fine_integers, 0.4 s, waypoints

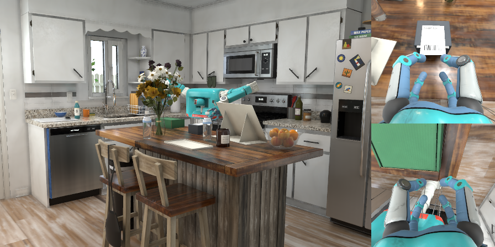R 389 -178 1122, 1 20 -98, -74 -66 -14, 40, tips 0 -27 123, 27 0 123, 0 26 123, -26 0 123. L 454 429 1052, 78 -7 -63, 39 -73 56, 43, tips 0 28 123, 28 0 123, 0 -28 123, -28 0 123. Base. Camera 2560 2239 1340, -70 -70 -12, -71 71 0
38902,-17763,112223,-26995,11913,1011,3956,0,-2655,12331,2651,0,12328,0,2641,12280,-2622,0,12282,45408,42884,105223,23786,8889,11006,4292,0,2826,12336,2785,0,12317,0,-2806,12335,-2812,0,12322,0,0,0

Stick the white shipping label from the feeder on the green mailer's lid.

38922,-17788,112204,-26997,11917,1015,4003,0,-2678,12338,2653,0,12325,0,2672,12289,-2655,0,12292,45559,43393,105093,23669,8818,11222,4287,0,2834,12335,2728,0,12321,0,-2802,12350,-2755,0,12327,-15,0,1
